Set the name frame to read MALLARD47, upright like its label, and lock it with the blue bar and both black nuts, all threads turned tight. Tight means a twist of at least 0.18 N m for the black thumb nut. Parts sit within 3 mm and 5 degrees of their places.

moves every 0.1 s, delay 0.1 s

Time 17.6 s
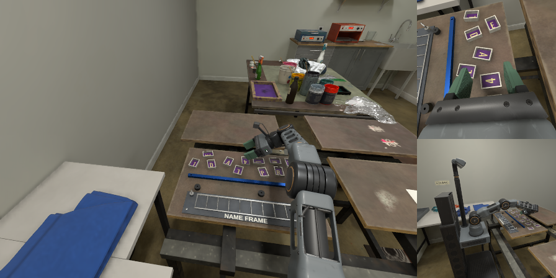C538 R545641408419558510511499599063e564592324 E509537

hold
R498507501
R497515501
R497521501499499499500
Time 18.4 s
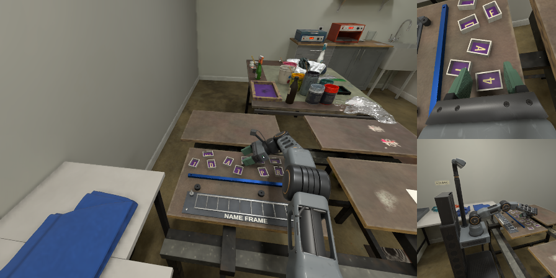C538 R544653408419559508510500599063e564598326 E509537

hold
hold
R500500500500500500497
R500500500500500500497
R500500500500500500497
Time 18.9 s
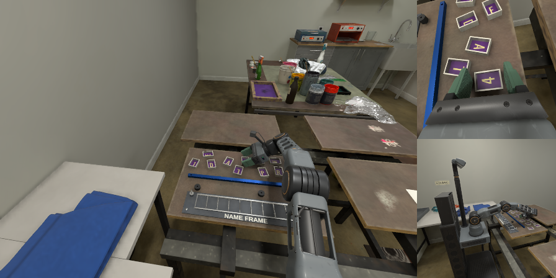C538 R544653408419559508510500599060e564598326 E509537

R500500500500500500497
hold
R500500500500500500497
hold
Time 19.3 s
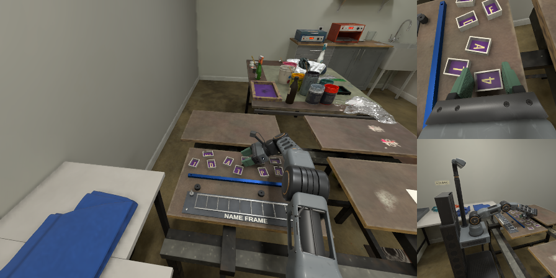C538 R544653408419559508510500599054e564598326 E509537

R500500500500500500497
hold
R500500500500500500497
hold
R500500500500500500497
R500500500500500500497
R500500500500500500497
R500500500500500500497
R500500500500500500497
R500500500500500500497
R500499500500500500497
R500497500500500500497
R500494500500500500497
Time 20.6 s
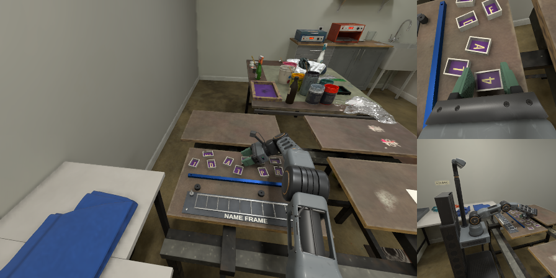C538 R544653408420559508510500599053e564598326 E509537

R500491500500500500497
R500488499500500500497
R501487496502498498497
R503488493503495495497
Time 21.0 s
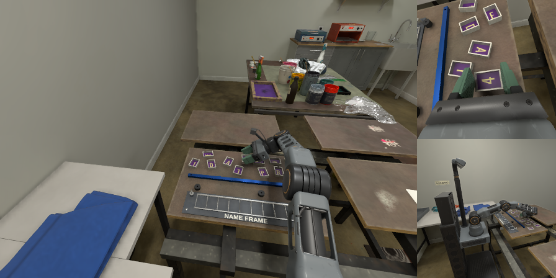C538 R544648408420560508509499600053e564594325 E509537

R505491489505491491500
R505495485506489488500
R506496484506487487500
R506497484506486488500
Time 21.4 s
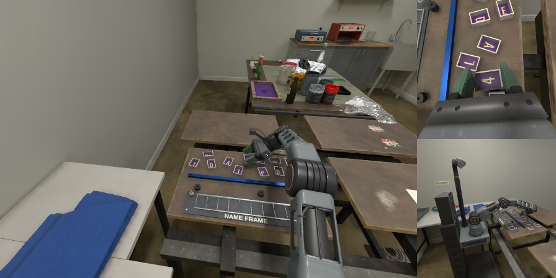C538 R546645402430571502493490599053e562586322 E509537

R506498484505486488500
R506497484505486488500
R506498485505486489500
R506499485505485490500
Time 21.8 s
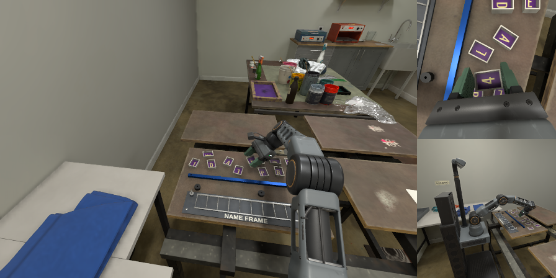C538 R549644395443582495470486594053e560579319 E509537

R506498485504484490500
R506498484503484489500
R506499485503485490500
R506499485503484491500
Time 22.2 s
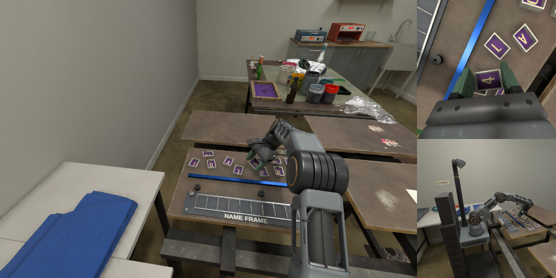C538 R551644389459590488447487584053e557574315 E509537

R507499485502484491500
R506499485501484491500
R506499486501483491500
R506499486501483491500
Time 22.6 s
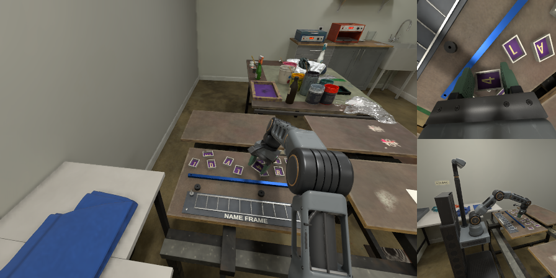C538 R554644382475595482427493568053e554569312 E509537

R506499486500483492500
R506500486499483492500
R506500486499483492500
R506500486499483492500
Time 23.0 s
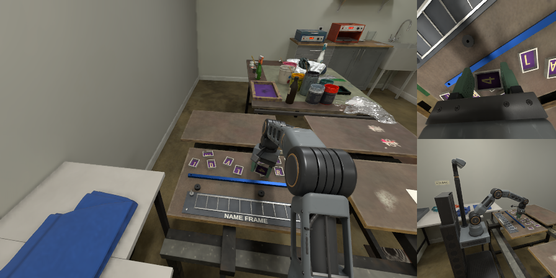C538 R557643376492597477412504547053e552565308 E509537

R506499486498483493500
R506500487497483493500
R506500487497482493500
R506501487497482494500
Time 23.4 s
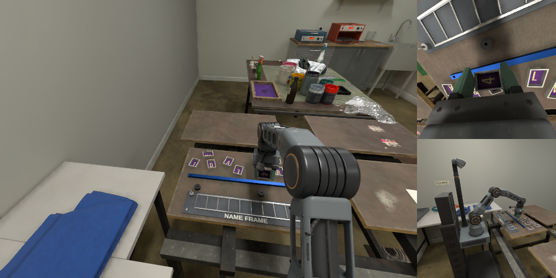C538 R559643370509596474403515522053e549562305 E509537

R506500487496483494500
R506500487495483494500
R506500488495483494500
R505501488495483494500
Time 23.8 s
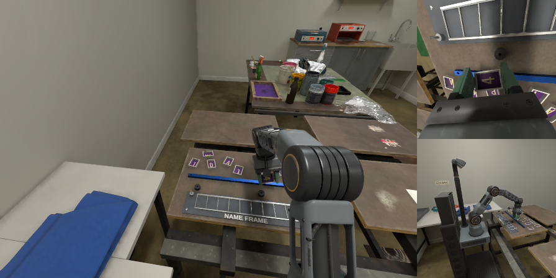C538 R562643365524593472403524495053e547560303 E509537

R505501488494483494500
R505501488494483494500
R506501488493483495500
R505501488493484495500
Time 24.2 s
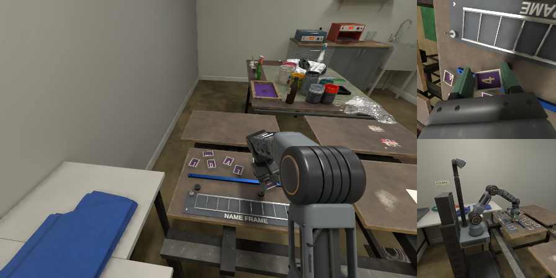C538 R564644360539588472410530468053e545558300 E509537

R505501488493484495500
R505501489492484495500
R505501489492484495500
R505501489492484495500
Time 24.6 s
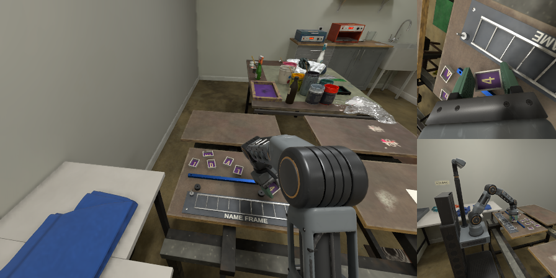C538 R566645355552581473423531444053e544556298 E509537

R505501489491484495500
R505502489490484495500
R505502489490484496500
R505502490491485496500
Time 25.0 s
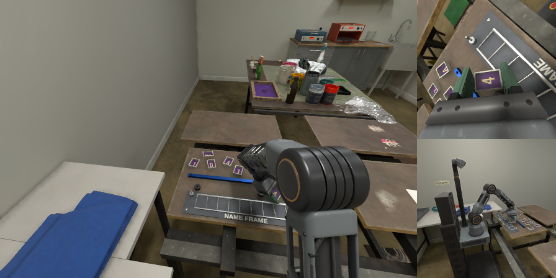C538 R569645350564574477442526423053e542555296 E509537

R504502490490485496500
R504502490490485495500
R504502490490485495500
R504502490489485496500
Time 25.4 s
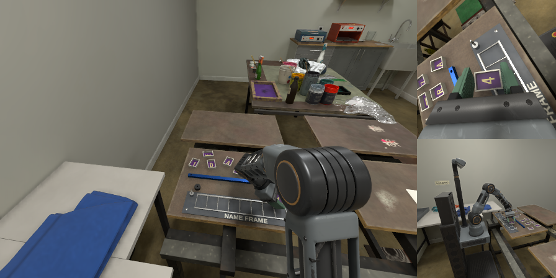C538 R570646346573566482462517409053e541554295 E509537

R504503490489486496500
R504503490489486496500
R504502492491489497500
R503502495494492498500
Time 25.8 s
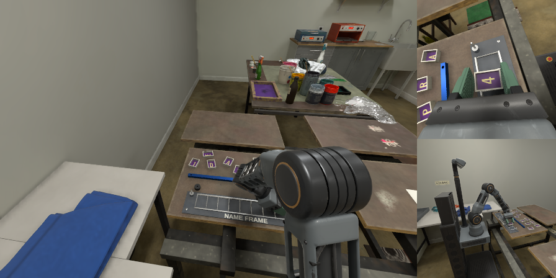C538 R572647342580559487482503402053e540553293 E509537

R501501498497496499500
hold
R500500500500500500497
R500500500500500500497
R500500500500500500497
hold
R500500500500500500497
R500500500500500500497
R500500500500500500497
R500500500500500500497
R500500500500500500497
R500500500500500500497
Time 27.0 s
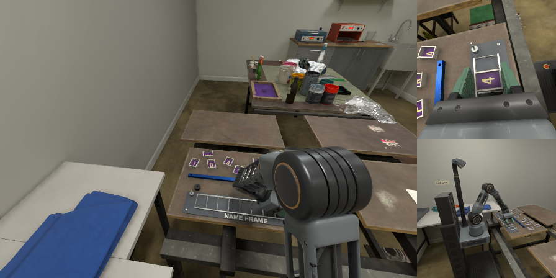C538 R572648341581558489486500401053e540553293 E509537

R500500500500500500497
R500500500500500500497
R500500500500500500497
R500500500500500500497
R500502501500499500497
R500503502500499500497
R499505501500499500497
R499506501
R500506500
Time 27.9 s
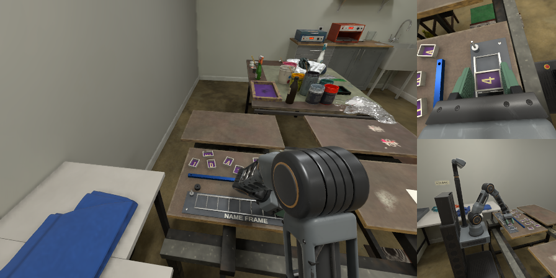C538 R572649341581558490487500401053e539554295 E509537

R500505500500500500497
R500505500499500500497
R500504500
hold
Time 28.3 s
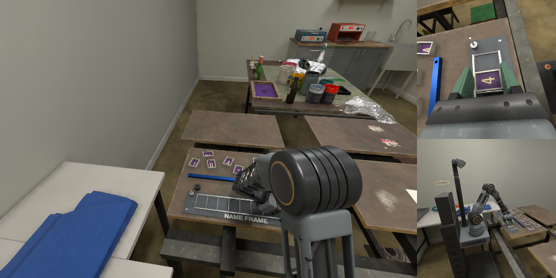C538 R572652342581558489487500401053e539555296 E509537

hold
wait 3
R500500500500500500510
R500500500500500500509
hold
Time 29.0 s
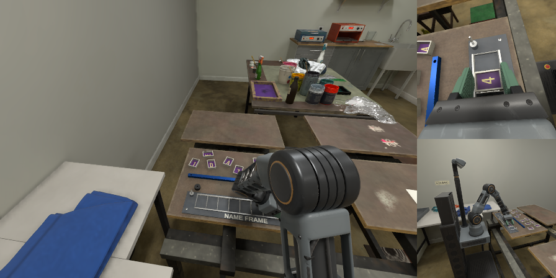C538 R572652341581558489487500401055e539555296 E509537

hold
hold
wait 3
R500497500
R500494500
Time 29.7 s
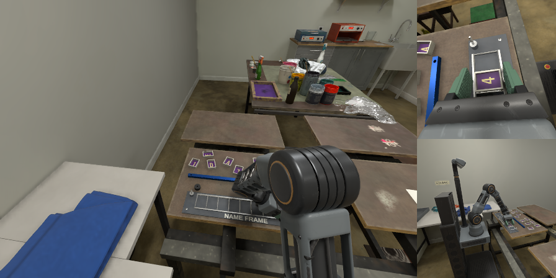C538 R572652341581558489487500401062e539555296 E509537

R500491500
R500489501
R501487504500499504500
R501488509500497508500
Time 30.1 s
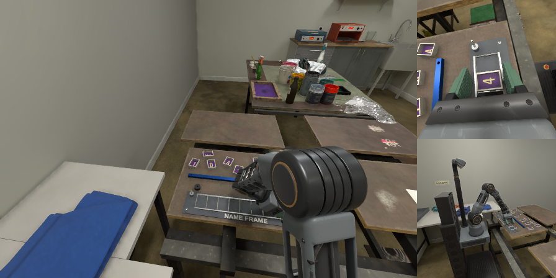C538 R572648342581558489487499401062e540553293 E509537

R502491514499495512500
R503494518498493515500
R503496521499491516500
R503496522500489515500
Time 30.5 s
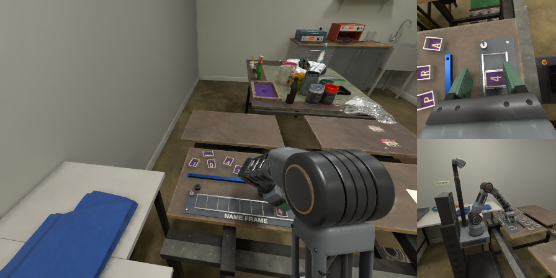C538 R573644348569573495496496400062e544550288 E509537

R503497522500487514500
R503497522501486513500
R503497522502486511500
R503497523503485510500
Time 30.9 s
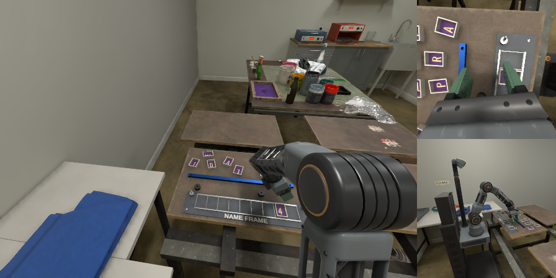C538 R574643358552585507516498401062e547549287 E509537

R503498523503484509500
R503498523504483507500
R503499523504482506500
R504499523505482505500
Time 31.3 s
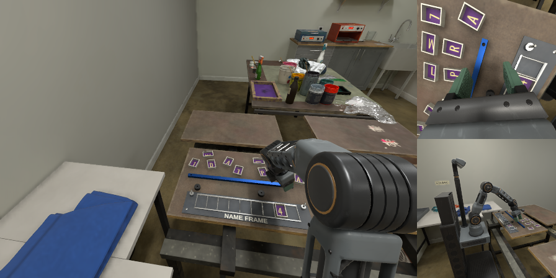C538 R575642368538590522539506408062e550550287 E509537

R504499524506483503500
R504499523507483501500
R504500523507482500500
R504500523507483498500
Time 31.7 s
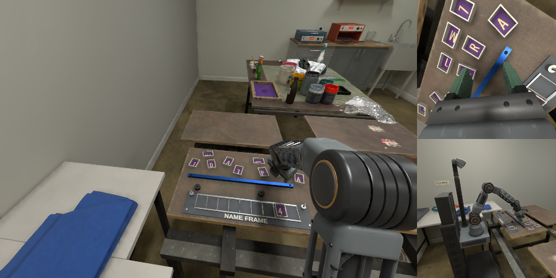C538 R577642378527588538561515422062e552551289 E509537

R504501524507484496500
R504501524508484495500
R505502523508484493500
R505502523509485492500
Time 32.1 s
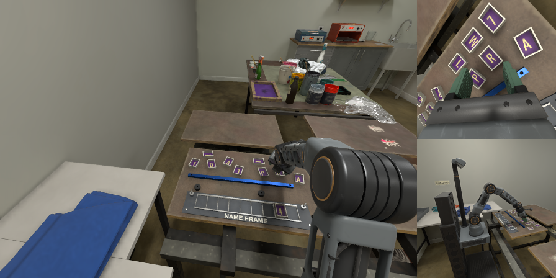C538 R579642388521582553579518442062e554554294 E509537

R505502524509486491500
R505502523508486491500
R505503523508486490500
R505504524509486491500
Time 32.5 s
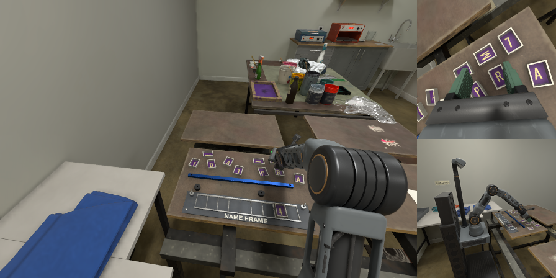C538 R581643399518572567592512462062e557558299 E509537

R505505524509486491500
R505504522508487492500
R505504518507489493500
R503504513505492495500
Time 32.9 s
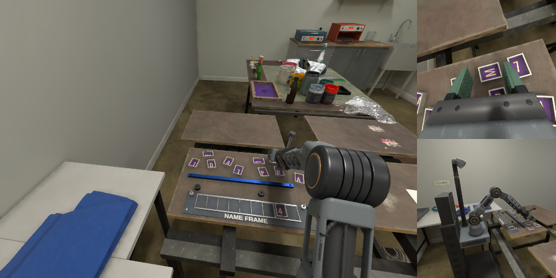C538 R583645408512561578598503482062e560563305 E509537

R501502507503496497500
hold
hold
hold
